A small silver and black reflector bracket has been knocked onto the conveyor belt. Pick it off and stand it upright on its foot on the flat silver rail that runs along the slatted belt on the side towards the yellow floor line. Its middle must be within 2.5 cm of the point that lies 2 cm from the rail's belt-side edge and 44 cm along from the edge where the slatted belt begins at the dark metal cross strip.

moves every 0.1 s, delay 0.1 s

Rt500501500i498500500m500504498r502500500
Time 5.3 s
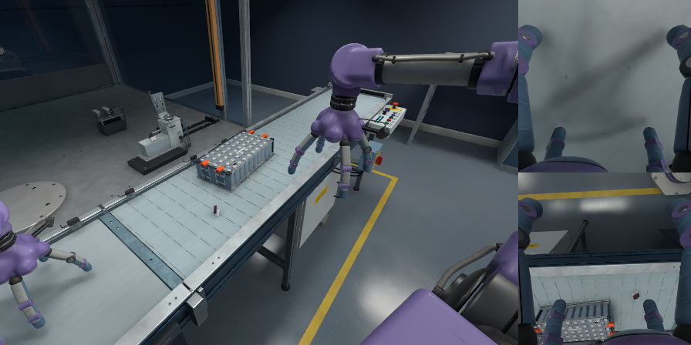C536 R555595395500600500400500492195t500390679i609500679m500609679r391500679 L353660342500600500584500555195t500610679i610500679m500390679r390500679

Rt500506501i491500502m500515493r509500502
Rt500531508i480500505m500516492r520500505
Rt500531508i480500505m500515492r520500505
Rt500531505i480500504m500513492r520500504
Rt500535499i480500502m500512491r520500502
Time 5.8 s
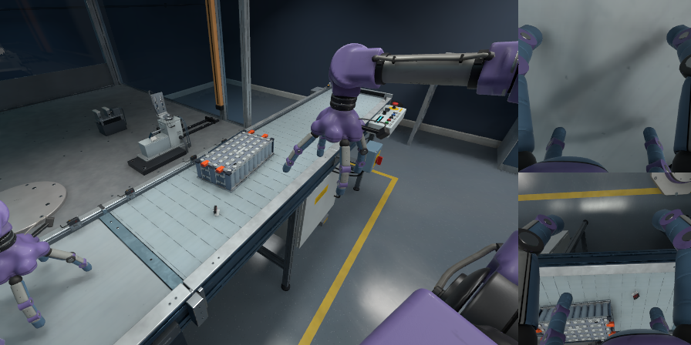C536 R555595395500600500400500492187t500420687i590500684m500627670r410500684 L353660342500600500584500555195t500610679i610500679m500390679r390500679

Rt500538494i480500501m500511491r520500501
Rt500538490i480500500r520500500
Rt500536484i480500499m500504497r520500499
Rt500533480i482500498r518500498
Rt500527481i486500497r514500497
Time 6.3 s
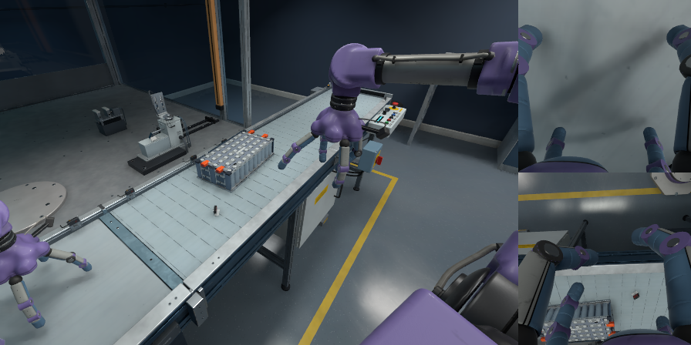C536 R555595395500600500400500492139t500480673i559500685m500639661r441500685 L353660342500600500584500555195t500610679i610500679m500390679r390500679

Rt500520487i490500497r510500497
Rt500516491i493500497r507500497
Rt500515491i494500497r506500497
R499501500t500515489
R497503501500499503500t500515488
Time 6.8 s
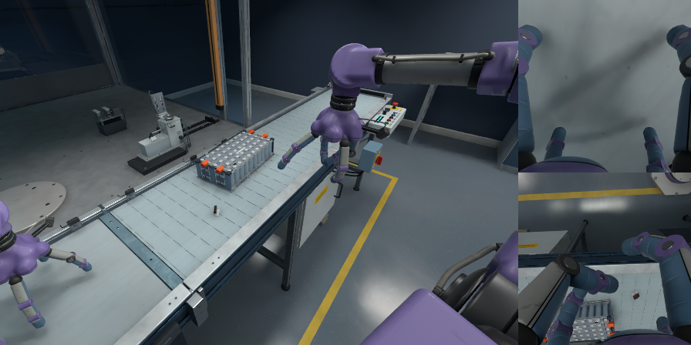C536 R555595395500600500400500492107t500513651i544500680m500640661r456500680 L353660342500600500584500555195t500610679i610500679m500390679r390500679

R493506503501498507500t500515479
R487513507501497512500t500513478
R481519509501496516500t500508486
R479521510502496517500t500503491
R479520510502496516500
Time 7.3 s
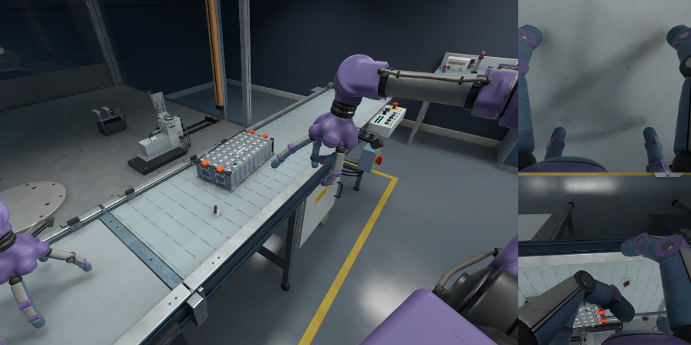C536 R548601397481598501403482487087t500534625i543500679m500640660r457500679 L353660342500600500584500555195t500610679i610500679m500390679r390500679

R478519510502496515500
R476520511503496515500
R473523513504496517500
R472525514504496518500
R470524514504497517500
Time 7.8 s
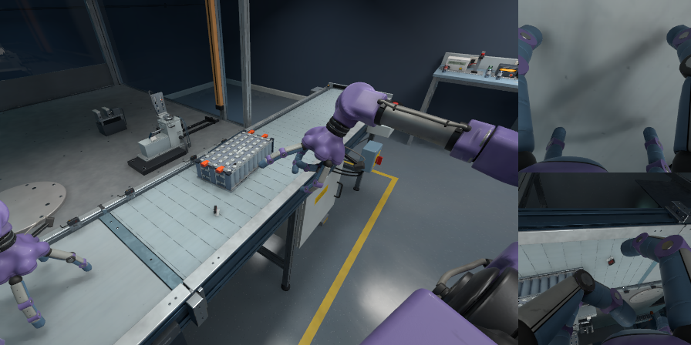C536 R535612403454589502413456479086t500534621i543500679m500640660r457500679 L353660342500600500584500555195t500610679i610500679m500390679r390500679

R470523513503498514500
R469522513503498512500
R468522513503499510500
R468522513503500508500
R467521514
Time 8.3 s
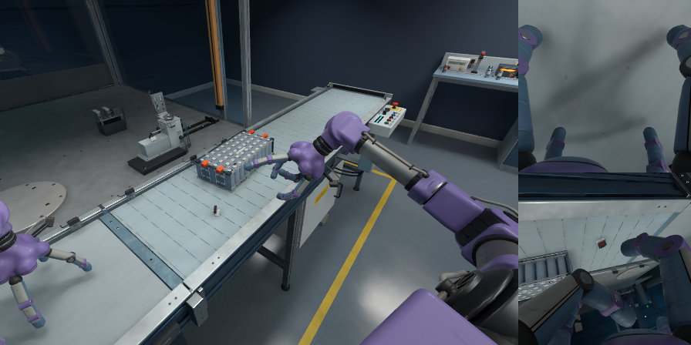C536 R519623410435576504426438473086t500534621i543500679m500640660r457500679 L353660342500600500584500555195t500610679i610500679m500390679r390500679

R465520514
R462520514500501499500
R460521515499501497500
R458521515498502494500
R455520515497503491500
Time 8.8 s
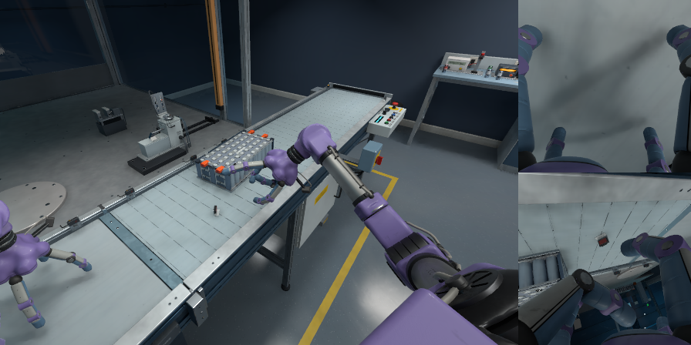C536 R499634417434575503427437473086t500534621i543500679m500640660r457500679 L353660342500600500584500555195t500610679i610500679m500390679r390500679

R452520515496503487500
R450520515495503484500
R449519513495504481500
R455515509495505481500
R466510505496505484500
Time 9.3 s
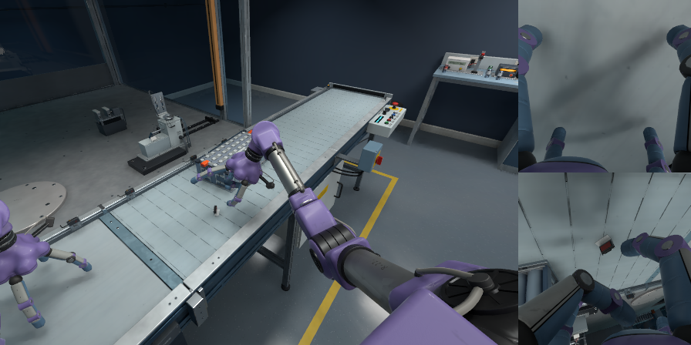C536 R474645424454589497413455482087t500534621i543500679m500640660r457500679 L353660342500600500584500555195t500610679i610500679m500390679r390500679

R478507503498504488500
R488504501499502491500
R494502501500501495500
hold
hold
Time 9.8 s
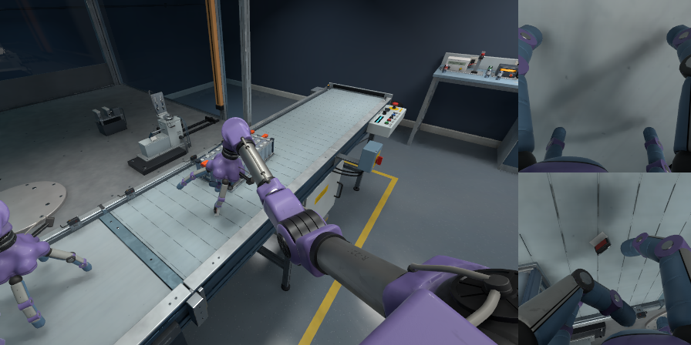C536 R466648425469595495406469487087t500534621i543500679m500640660r457500679 L353660342500600500584500555195t500610679i610500679m500390679r390500679

hold
R499504500500501500500
R498509500500502500500
R496517499500503500500
R494524498500504500500
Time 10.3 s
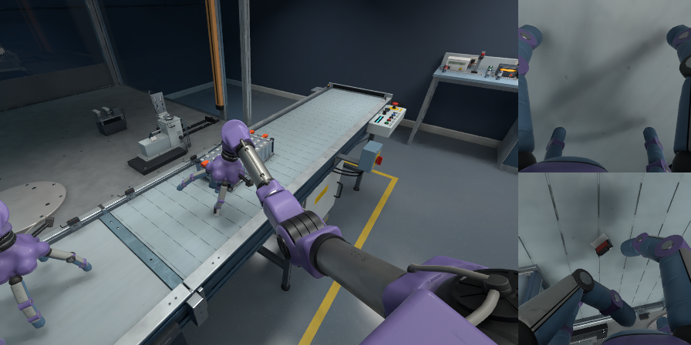C536 R465651425469595496406469489086t500534621i543500679m500640660r457500679 L353660342500600500584500555195t500610679i610500679m500390679r390500679

R493527498500504500500
R494525499501503500500
R496519499501502500500
R497513499
R498506500
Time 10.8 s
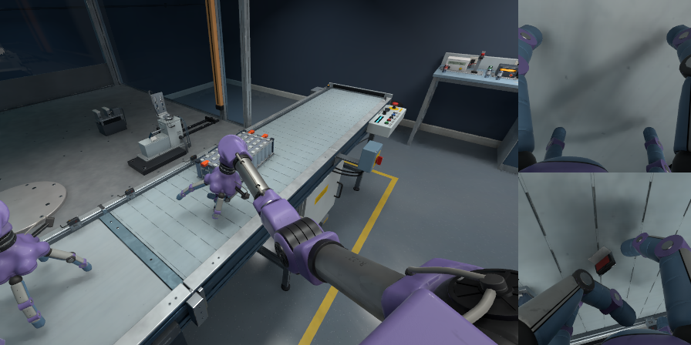C536 R462662424469595498405469494087t500534621i543500679m500640660r457500679 L353660342500600500584500555195t500610679i610500679m500390679r390500679

hold
hold
hold
hold
Ri492500501r508500501
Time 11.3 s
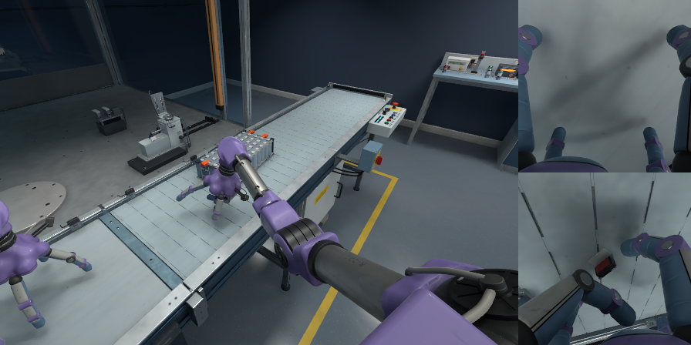C536 R462663424469595498405469494087t500534621i543500679m500640660r457500679 L353660342500600500584500555195t500610679i610500679m500390679r390500679

hold
Ri492500501r508500501
Ri492500501r508500501
Ri492500501r508500501
Ri492500501r508500501
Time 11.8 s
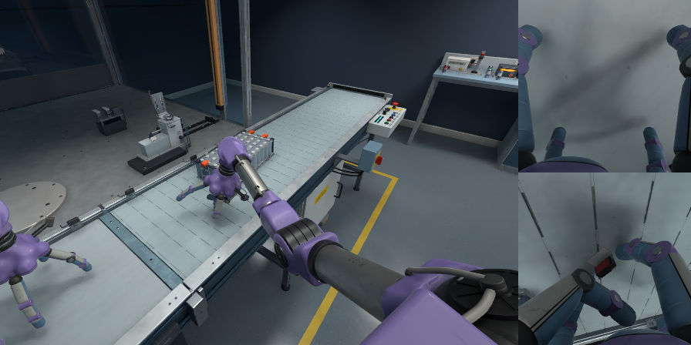C536 R462663424469595498405469493086t500534621i532500681m500640660r468500681 L353660342500600500584500555195t500610679i610500679m500390679r390500679

Ri490500499r510500499
Ri488500497r512500497
Rr509500497
Ri486500494r514500494
hold
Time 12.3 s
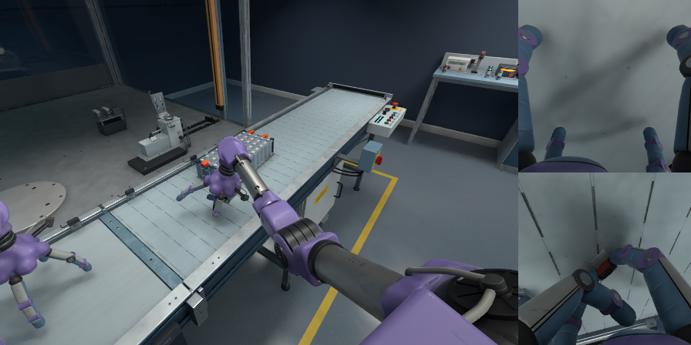C536 R462663424469595498405469493086t500534621i523500681m500640660r477500681 L353660342500600500584500555195t500610679i610500679m500390679r390500679

hold
hold
R501494499
R502487499
R507478500
R513474499
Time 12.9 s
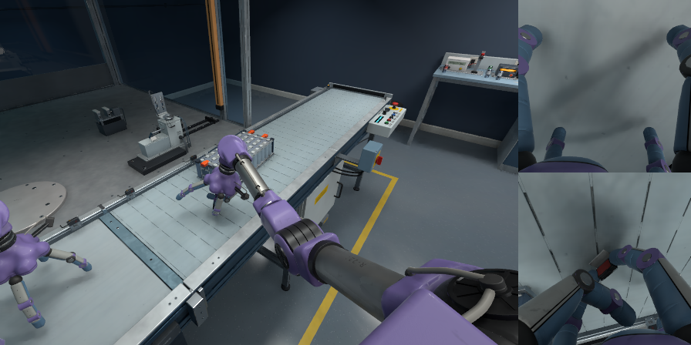C536 R462661424469595498405469494087t500534621i522500681m500640660r478500681 L353660342500600500584500555195t500610679i610500679m500390679r390500679

R515478499
R513487499
R507495499
hold
hold
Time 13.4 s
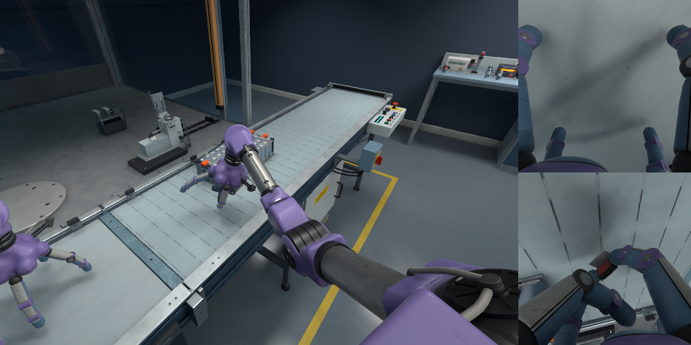C536 R468652423469595499405469493087t500534621i522500681m500640660r478500681 L353660342500600500584500555195t500610679i610500679m500390679r390500679

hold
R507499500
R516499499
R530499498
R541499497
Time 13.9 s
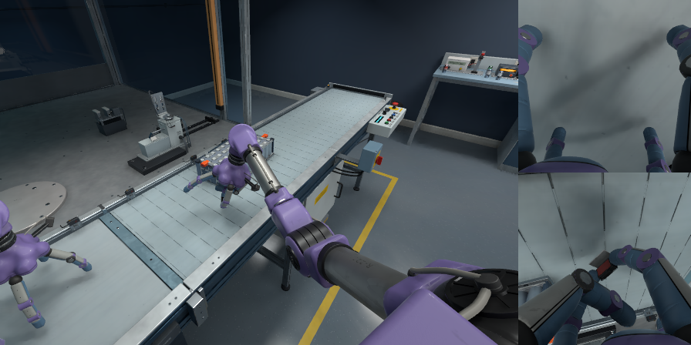C536 R473652423469595498405469493086t500534621i522500681m500640660r478500681 L353660342500600500584500555195t500610679i610500679m500390679r390500679

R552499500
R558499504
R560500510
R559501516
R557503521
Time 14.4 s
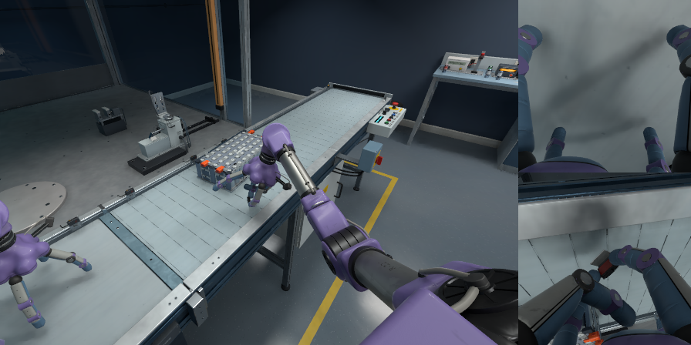C536 R500651425469595499405469493086t500534621i517500679m500640660r483500679 L353660342500600500584500555195t500610679i610500679m500390679r390500679

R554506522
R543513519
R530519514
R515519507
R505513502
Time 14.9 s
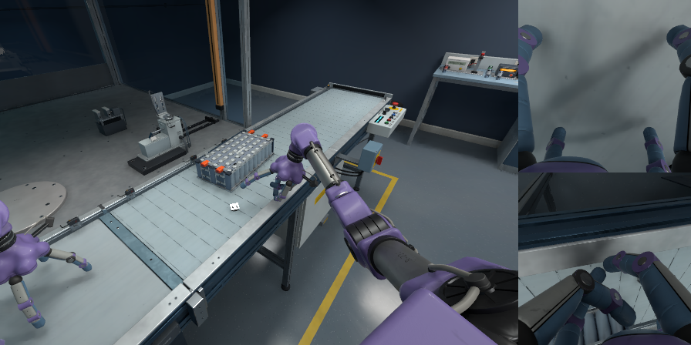C536 R523657434469595497405469493087t500534621i511500676m500640660r489500676 L353660342500600500584500555195t500610679i610500679m500390679r390500679

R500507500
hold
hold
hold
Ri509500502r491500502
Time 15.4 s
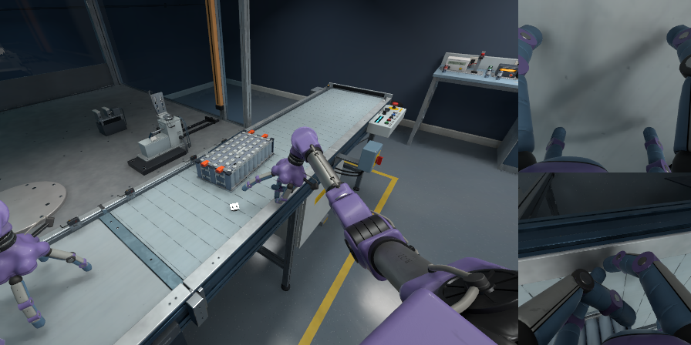C536 R523660435469595498405469493087t500534621i511500676m500640660r489500676 L353660342500600500584500555195t500610679i610500679m500390679r390500679

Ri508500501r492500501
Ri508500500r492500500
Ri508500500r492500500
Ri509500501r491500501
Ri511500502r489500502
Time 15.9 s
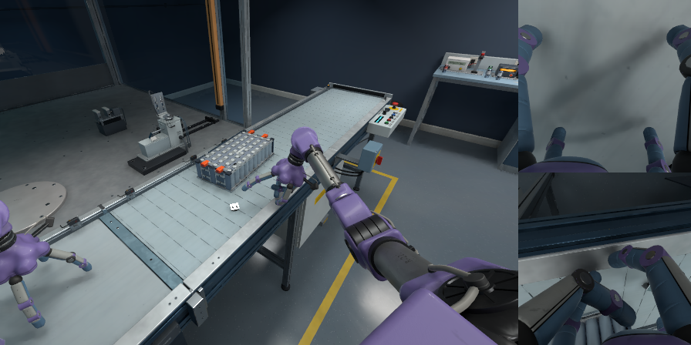C536 R523660435469595498405469493086t500534621i522500676m500640660r478500676 L353660342500600500584500555195t500610679i610500679m500390679r390500679

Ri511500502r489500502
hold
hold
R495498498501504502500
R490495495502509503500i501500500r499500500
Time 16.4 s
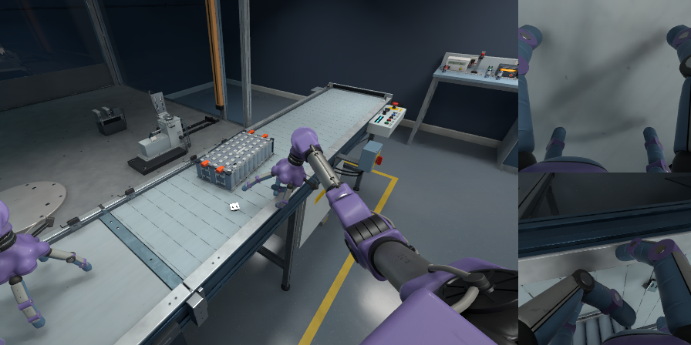C536 R523660435469595498405469494087t500534621i534500679m500640660r466500679 L353660342500600500584500555195t500610679i610500679m500390679r390500679

R484492493503516505500
R479491492504520507500
R476493490505521508500
R475494489505522508500
R475495489505522508500
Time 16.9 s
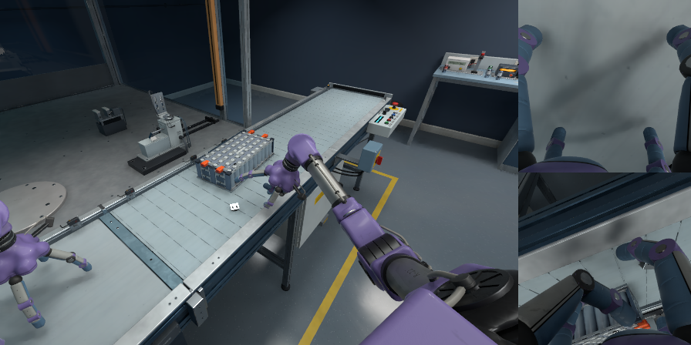C536 R513656431462591516411459521087t500534621i535500679m500640660r465500679 L353660342500600500584500555195t500610679i610500679m500390679r390500679

R474497490505522508500
R474499490505521508500
R474500490506521508500
R474501490506522508500
R473501489505522508500
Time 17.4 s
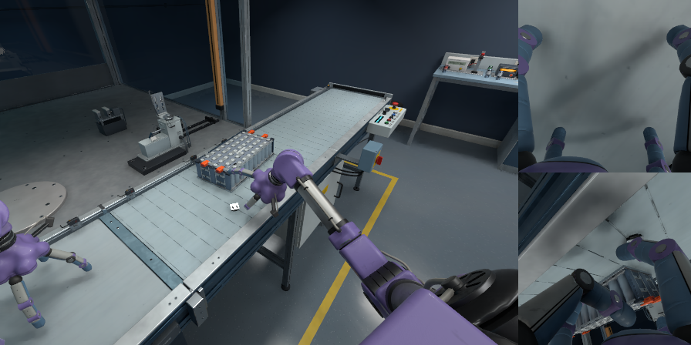C536 R499655427461583540432445548086t500534621i535500679m500640660r465500679 L353660342500600500584500555195t500610679i610500679m500390679r390500679

R473501489505522508500
R473501490506522507500
R474501490506522507500
R474501490505521507500
R479501492504518506500
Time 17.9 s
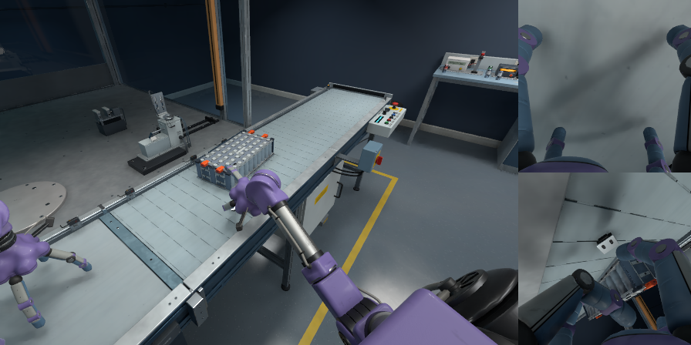C536 R486655422470573561464432564086t500534621i535500679m500640660r465500679 L353660342500600500584500555195t500610679i610500679m500390679r390500679

R484501494504514504500
R491501497
R496500498501502500500
hold
R500500500
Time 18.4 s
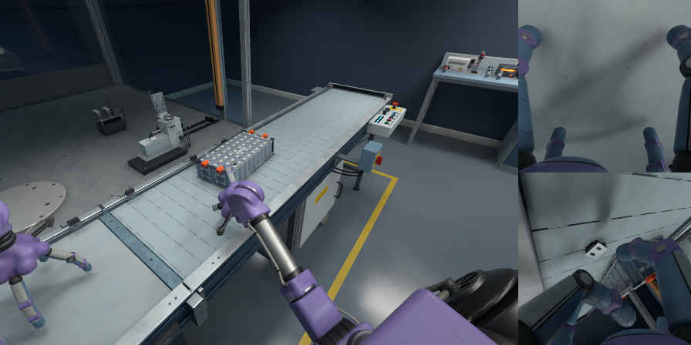C536 R480655420477570568478428566087t500534621i535500679m500640660r465500679 L353660342500600500584500555195t500610679i610500679m500390679r390500679

hold
hold
R500503502
R499507505500501500500
R499512510
R499517514500501500500
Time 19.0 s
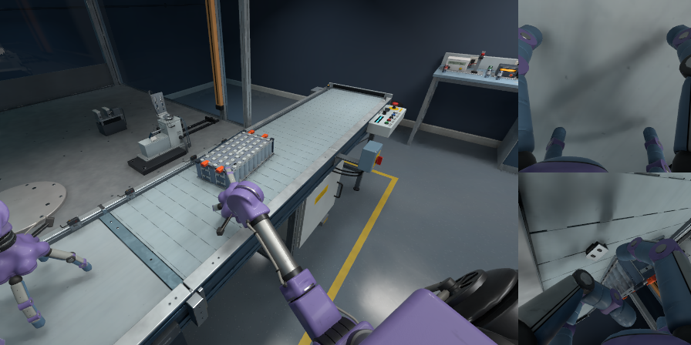C536 R480657422478570568479428566087t500534621i535500679m500640660r465500679 L353660342500600500584500555195t500610679i610500679m500390679r390500679

R499519516
R499519515500501500500
R499514512
R500509508
R500504503
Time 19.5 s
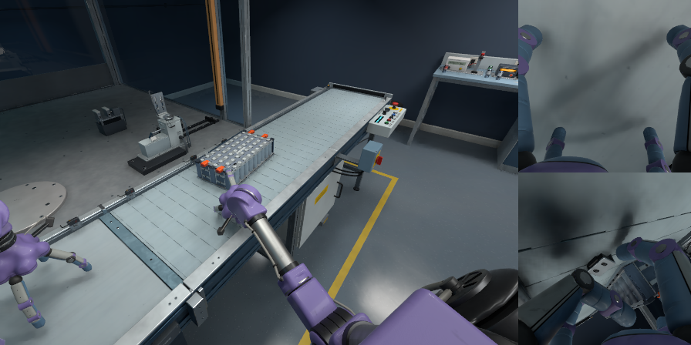C536 R480665429479570568479428567086t500534621i535500679m500640660r465500679 L353660342500600500584500555195t500610679i610500679m500390679r390500679

hold
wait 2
Ri492500501r508500501
hold
Ri492500501r508500501
Ri492500500r508500500
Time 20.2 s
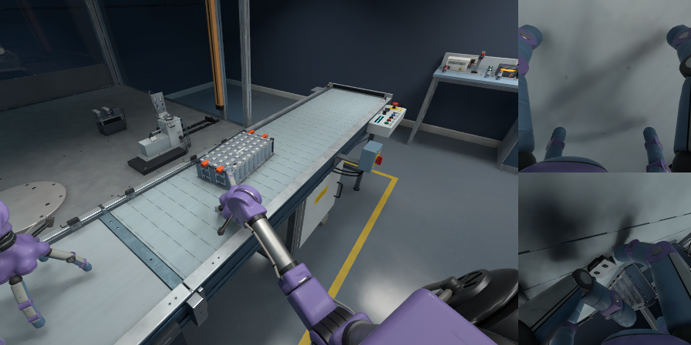C536 R480666429479570569479428567086t500534621i530500680m500640660r470500680 L353660342500600500584500555195t500610679i610500679m500390679r390500679

Ri491500499r509500499
Ri491500498r510500498
Ri490500498r510500498
Ri489500497r511500497
Ri488500496r513500496
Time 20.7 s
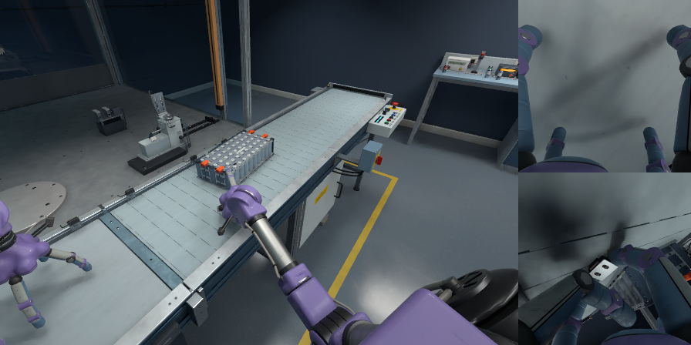C536 R480666429479570569479428567086t500534621i523500681m500640660r478500681 L353660342500600500584500555195t500610679i610500679m500390679r390500679

Ri485500494r516500493
Ri482500491r518499491
Rr517499491
hold
R500498500
R500492500
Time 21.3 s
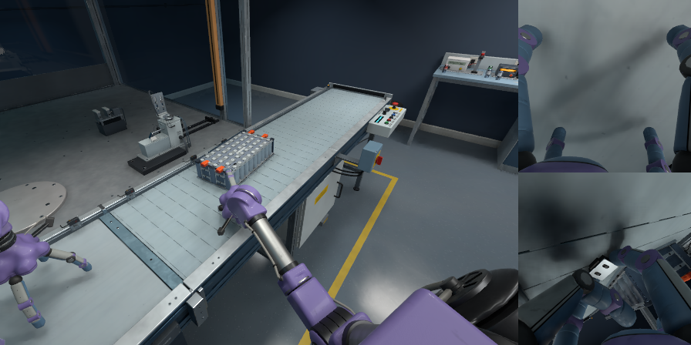C536 R480666429479570569479428567086t500534621i522501682m500640660r478500682 L353660342500600500584500555195t500610679i610500679m500390679r390500679

R501483497
R503474492
R504475488
R503482489
R502491492
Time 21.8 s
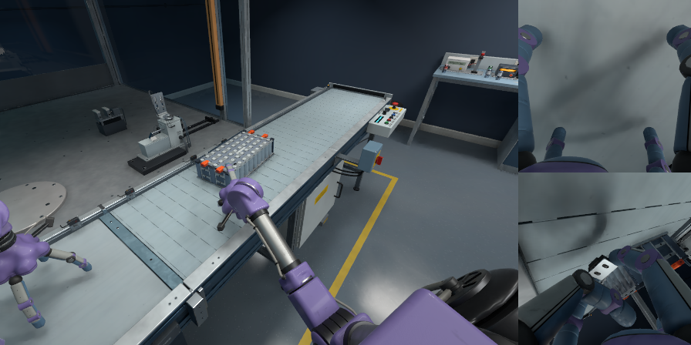C536 R481656426479569569479428566087t500534621i522500682m500640660r478500682 L353660342500600500584500555195t500610679i610500679m500390679r390500679

hold
R500499499
R500500500
hold
hold
R503499501499502503500
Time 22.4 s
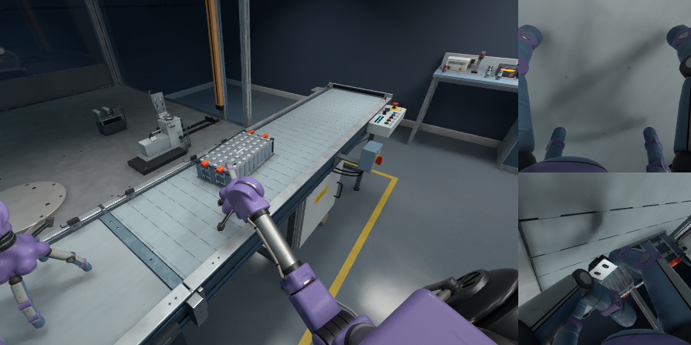C536 R481654424479570569479428567087t500534621i522500682m500640660r478500682 L353660342500600500584500555195t500610679i610500679m500390679r390500679

R508497502498503506500
R516494504495506512500
R523491505492509517500
R530489506488512521500
R534488506485514524500
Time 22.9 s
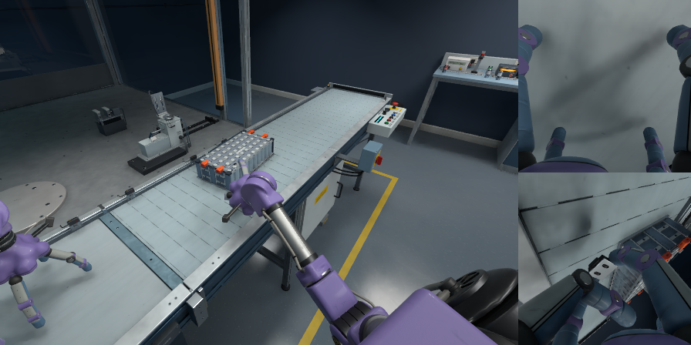C536 R488651426472571565501432574086t500534621i522500682m500640660r478500682 L353660342500600500584500555195t500610679i610500679m500390679r390500679

R536488506483515524500
R535489505482516524500
R534490503480516523500
R534491502479516522500
R533492502478517521500
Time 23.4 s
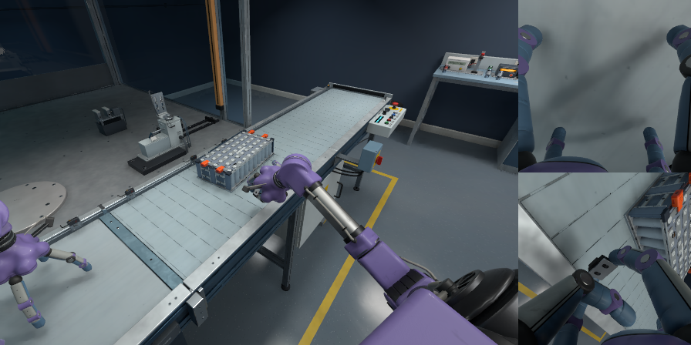C536 R505646428459575552546468583087t500534621i522500682m500640660r478500682 L353660342500600500584500555195t500610679i610500679m500390679r390500679

R531494502477517521500
R528496501477517521500
R526497501477517520500
R524499501477517520500
R522500502477517521500
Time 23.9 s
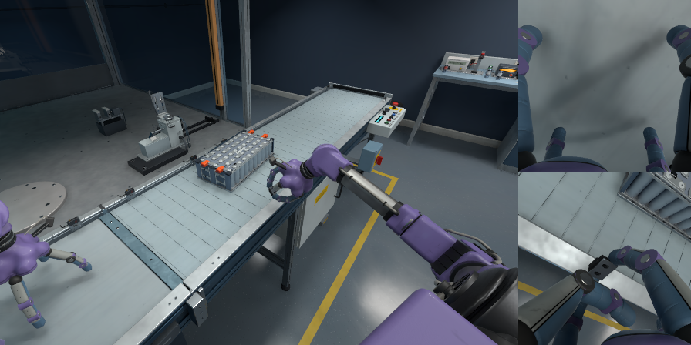C536 R520643428445575537573521565087t500534621i522500682m500640660r478500682 L353660342500600500584500555195t500610679i610500679m500390679r390500679

R518503502478516521500
R515505502479516522500
R511508503479515523500
R510510503480515524500
R508510503481516524500
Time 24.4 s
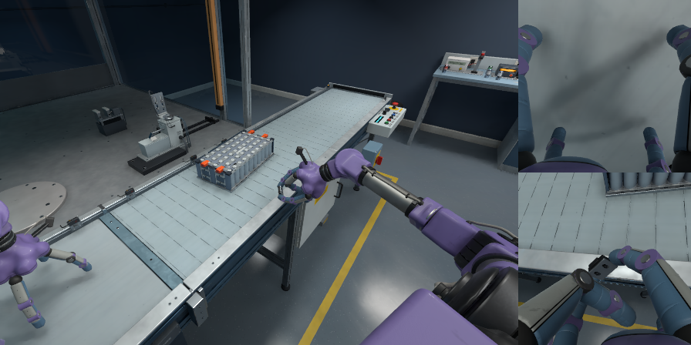C536 R527645428427562528568569526086t500534621i522500682m500640660r478500682 L353660342500600500584500555195t500610679i610500679m500390679r390500679

R507511502482515524500
R505509502485513521500
R504508502488511517500
R502505501492507511500
R501505501495504507500
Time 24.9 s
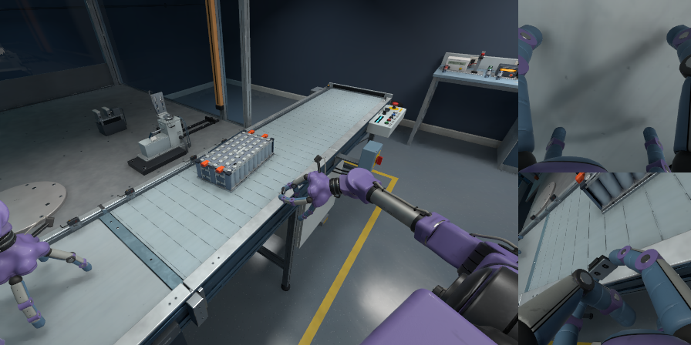C536 R530649430415541532540591490086t500534621i522500682m500640660r478500682 L353660342500600500584500555195t500610679i610500679m500390679r390500679

R498505503
R495508504500501501500
R490516508
R486522510
R488523508
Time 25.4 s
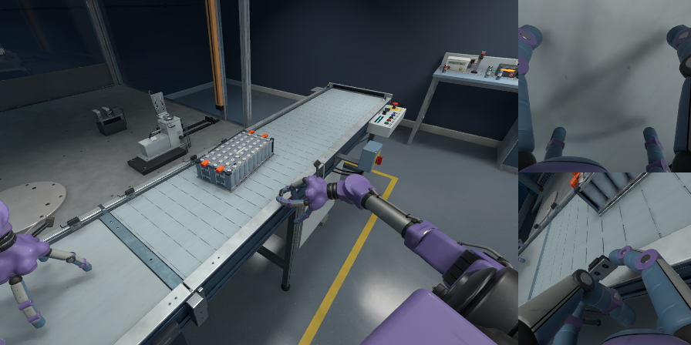C536 R527655432414538533535593486087t500534621i522500682m500640660r478500682 L353660342500600500584500555195t500610679i610500679m500390679r390500679

R493520505
R497515502
R499510501
R500504500
hold
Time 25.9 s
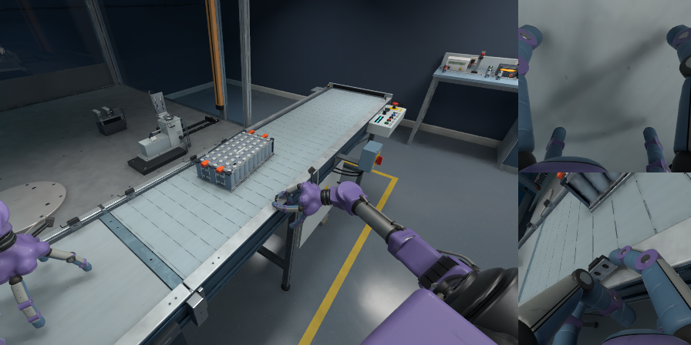C536 R524663434414538533535593486087t500534621i522500682m500640660r478500682 L353660342500600500584500555195t500610679i610500679m500390679r390500679

hold
hold
Ri508500500r492500500
hold
Ri508500500r492500500
Ri508500500r492500500
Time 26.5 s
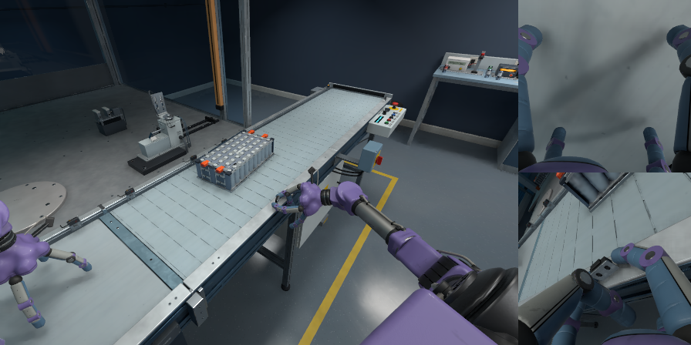C536 R524663434414538534535593486086t500534621i527500681m500640660r473500681 L353660342500600500584500555195t500610679i610500679m500390679r390500679

Ri508500499r492500499
Ri508500499r492500499
Ri508500499r492500499
Ri507500499r493500499
hold
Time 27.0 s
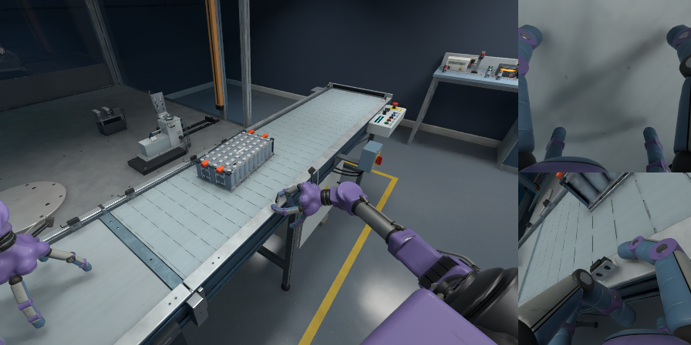C536 R524663434414538534535593486086t500534621i538500680m500640660r461500680 L353660342500600500584500555195t500610679i610500679m500390679r390500679

Rr497500499
hold
hold
hold
R505497499
R511492496
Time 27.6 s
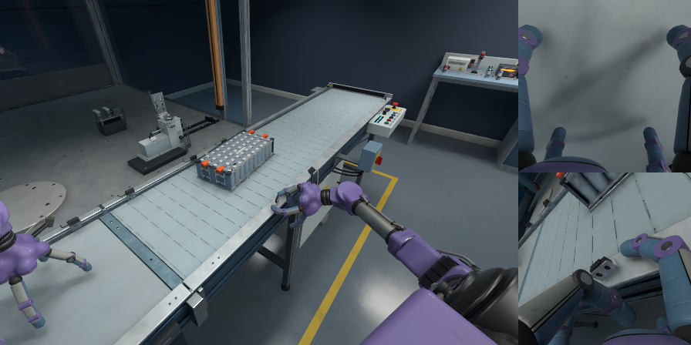C536 R524663434414538534535593486087t500534621i542500679m500640660r458500679 L353660342500600500584500555195t500610679i610500679m500390679r390500679

R520484492
R527478489
R531475488
R530475489
R523481491
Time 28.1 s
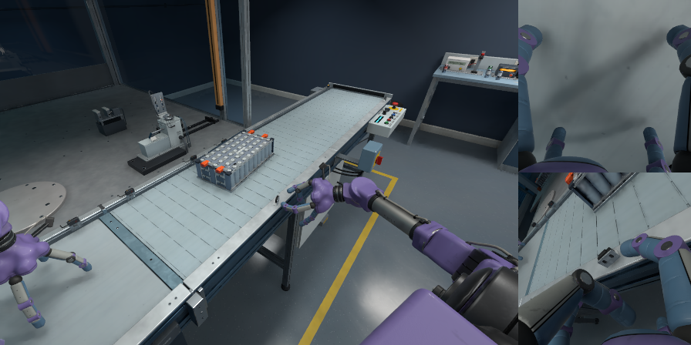C536 R535654430414538534536592486087t500534621i542500679m500640660r458500679 L353660342500600500584500555195t500610679i610500679m500390679r390500679

R514488494
R507495497
hold
R500500500
hold
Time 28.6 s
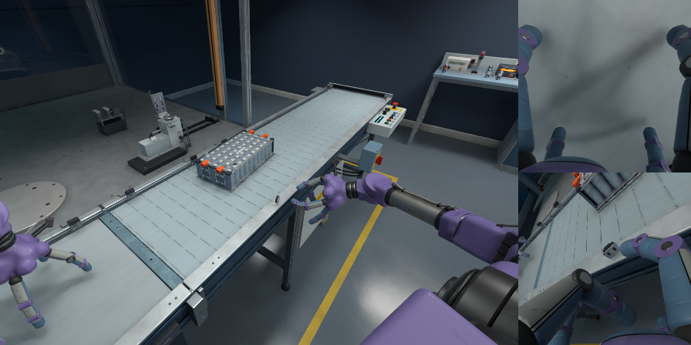C536 R542648427414538534535592486086t500534621i542500679m500640660r458500679 L353660342500600500584500555195t500610679i610500679m500390679r390500679

hold
hold
hold
hold
hold
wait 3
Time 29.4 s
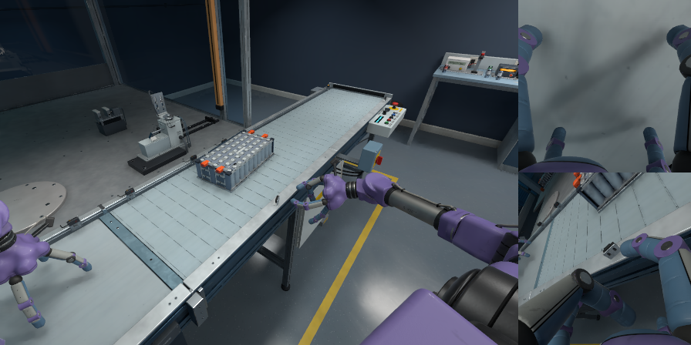C536 R542648427414538534535593486086t500534621i542500679m500640660r458500679 L353660342500600500584500555195t500610679i610500679m500390679r390500679

hold
hold
hold
hold
hold
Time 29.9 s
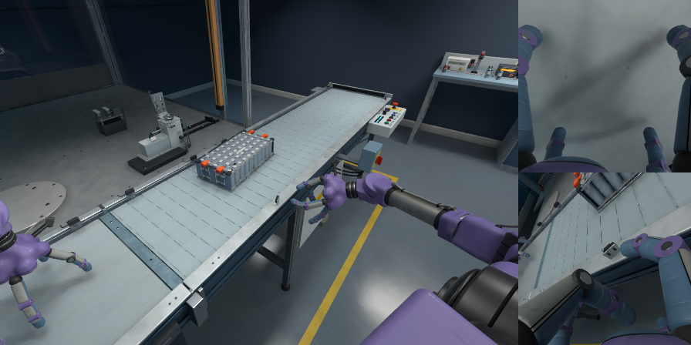C536 R542648427414538534535593486086t500534621i542500679m500640660r458500679 L353660342500600500584500555195t500610679i610500679m500390679r390500679

done
